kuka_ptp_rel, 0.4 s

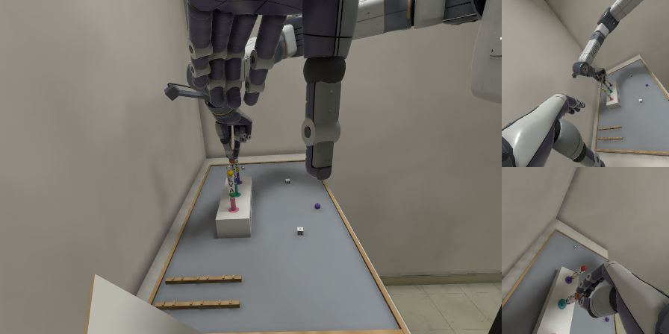R joints 83 32 -99 83 70 -110 155, 563 -261 188, 0 0 -100, -24 -97 0, 1, tips 13 39 124, 25 54 126, 6 56 125, -10 43 56, -22 42 51. L joints 42 49 -24 120 88 -75 -15, 479 151 363, 11 -23 -97, -40 88 -26, 96, tips 15 12 123, 21 -106 124, 4 -106 125, -13 -107 122, -28 -104 102. Torso joints 851. Base. Camera 493 349 408, 3 -92 -39, -100 -1 -7

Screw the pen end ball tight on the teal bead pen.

R: GRIP(0.0)
R: SET_thumb({thumb_x -0.1, thumb_y -1.9, thumb_z 0.9})
R: SET_index({index_x 0.0, index_y 1.0, index_z 0.0})
R: SET_middle({middle_x 0.0, middle_y 1.0, middle_z 0.5})
